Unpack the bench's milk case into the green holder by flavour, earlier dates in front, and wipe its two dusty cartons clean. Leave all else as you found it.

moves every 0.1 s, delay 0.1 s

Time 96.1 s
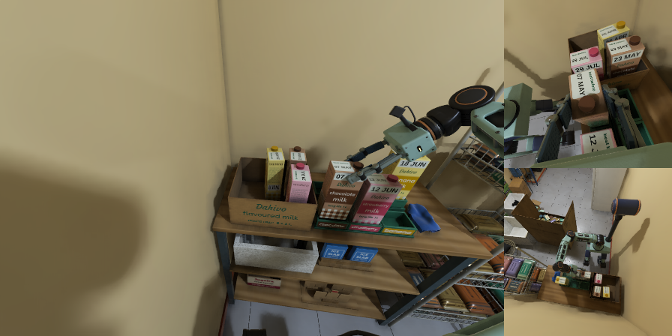C536 R572580356427568507509500600058e615558267 E504535

R501503499
R501503499
R500503499
R500503499
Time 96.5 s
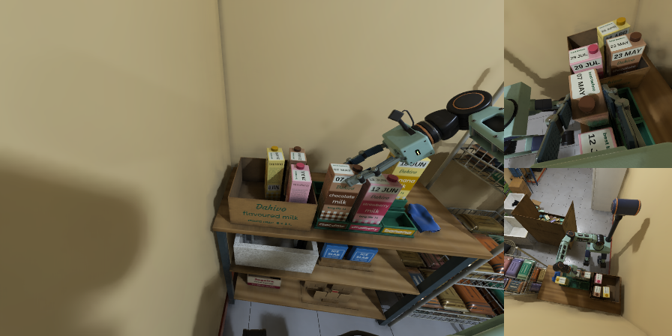C536 R572583356427568507509500600058e615559267 E504535

R500503499
R501503500
R501503500
R500503499
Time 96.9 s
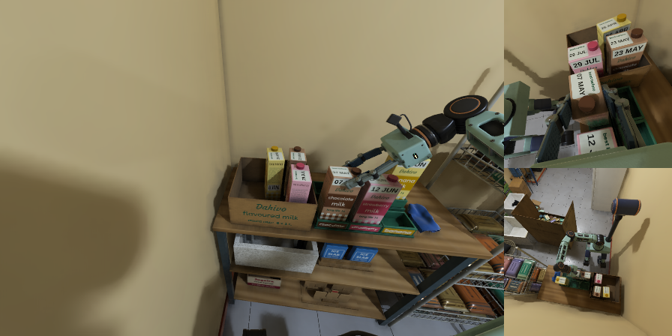C536 R572586356427568506509500600058e616560267 E504535

R500503499
R501503499
R501503499
R501503499
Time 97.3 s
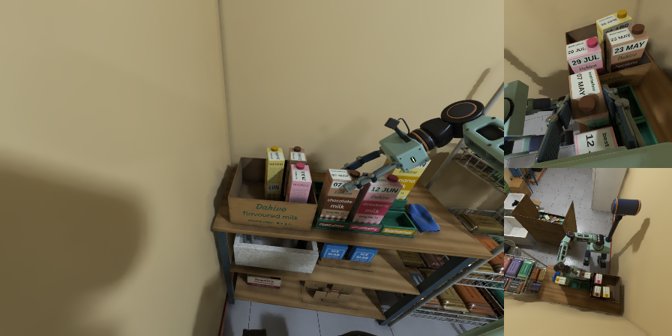C536 R572588356427568507509500600058e616561266 E504535

R500503499
R500502500
hold
hold
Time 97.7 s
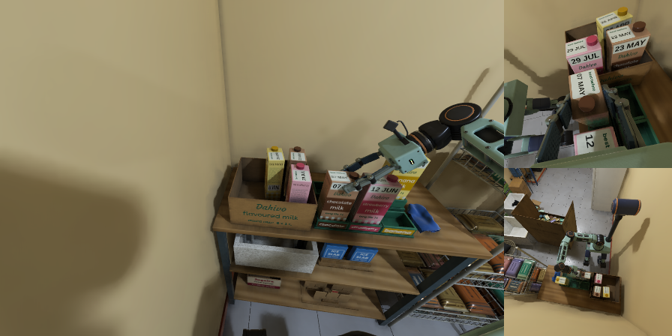C536 R572589356427568506509500600058e617562266 E504535

R500502499500500500515
R500501499500500500507
hold
hold
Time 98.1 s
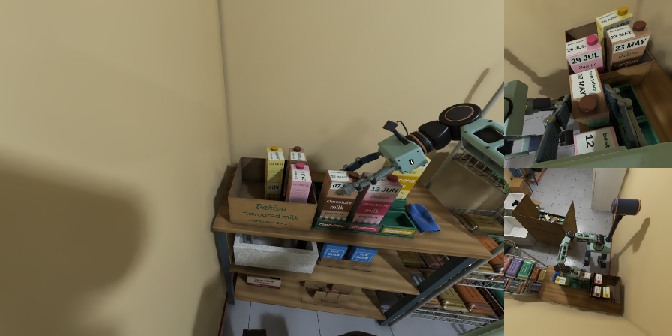C536 R572589356427568506509500600065e617562266 E504535

hold
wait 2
R500487500
R499474501500500499500
R495465501
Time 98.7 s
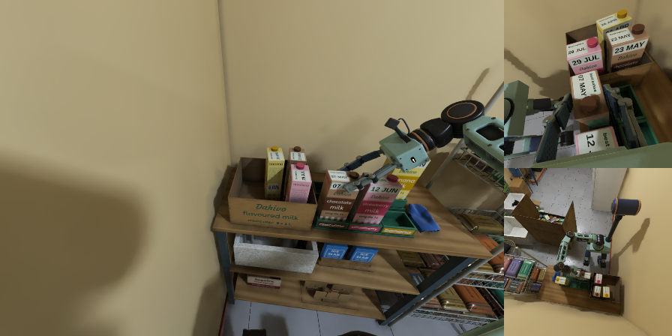C536 R572584356428569507509500600065e615559267 E504535

R490464502500501499500
R480470504500501498500
R471478506500502498537
R465490507
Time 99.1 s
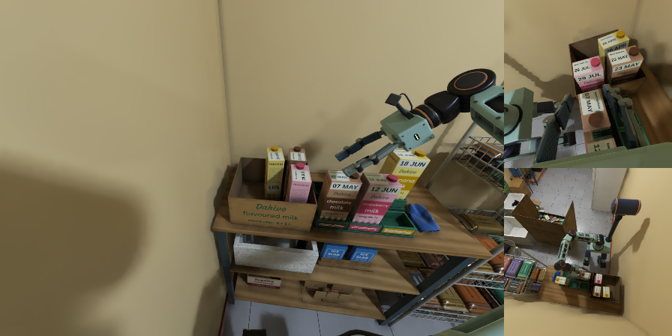C536 R562571358430571508511500599073e611551269 E504535

R466501506500501499500
R471511505
R479516504500501499500
R491512502
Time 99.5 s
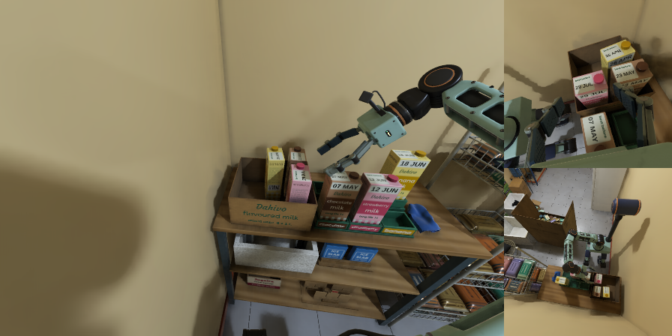C536 R550575360431572508512500599102e609549270 E504535

R498504500
R501501500
hold
hold
hold
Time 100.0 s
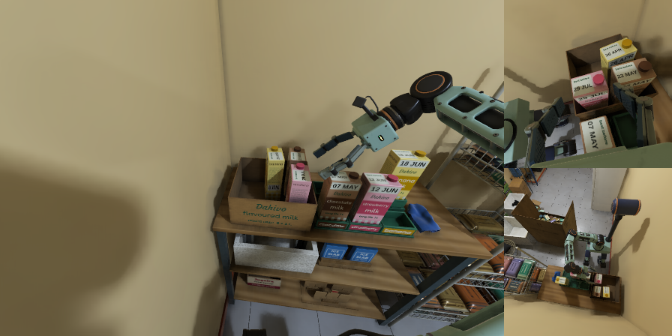C536 R550576360431572508512500599102e609549270 E504535

R494508501
R487518501500499499500
R483524502
R482524502500500499500
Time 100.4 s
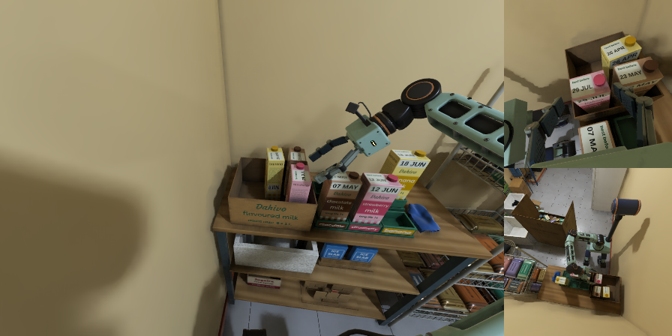C536 R546582361432573508512500599102e610550271 E504535

R484521502
R488516501
R495509501
R498503500
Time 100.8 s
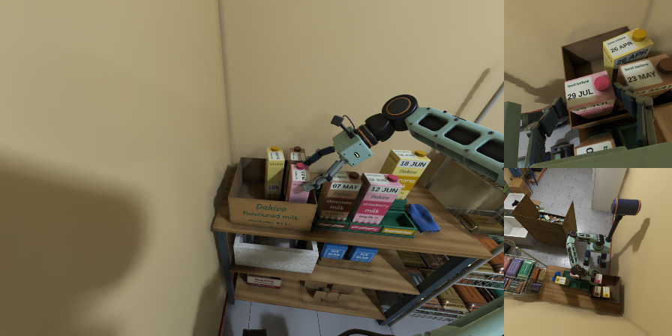C536 R540590361432573508512500599102e610552272 E504535

hold
R500499500500500500476
hold
hold
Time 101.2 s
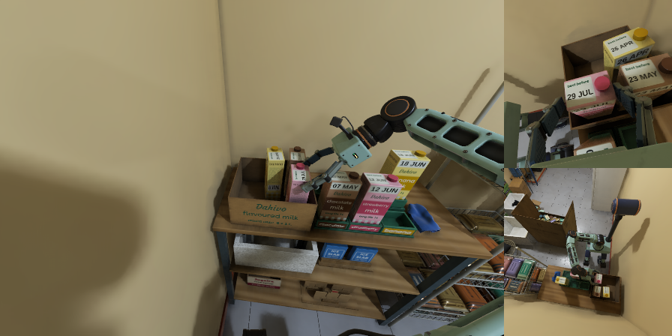C536 R541589362432573508512500599093e610552272 E504535

hold
hold
hold
hold
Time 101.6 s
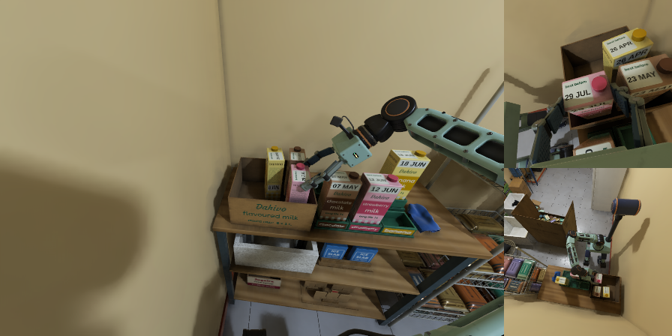C536 R541589362432573508512500599088e610552271 E504535

hold
R499487499
R499473499500500500500
R499455500
R501445500
